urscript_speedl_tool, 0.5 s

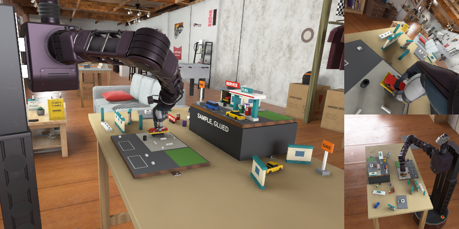R -46 290 926, 0 100 0, -40 0 92, 14, tips 13 21 104, 13 57 105, 5 38 53, -8 35 47, -18 35 43. Base. Camera 1187, 1 25 97, 100 -3 0

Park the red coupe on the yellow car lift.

speedl(in_tool([-0.001, 0.003, -0.002, 0.00, 0.00, 0.04]), a=5)
rq_move(255)
set_thumb([0.000, 0.000, 0.000])
set_index([0.000, 0.000, 0.000])
set_middle([0.000, 0.000, 0.000])
set_ring([0.000, 0.000, 0.000])
set_little([0.000, 0.000, 0.000])
set_base([0.000, 0.000, 0.000])
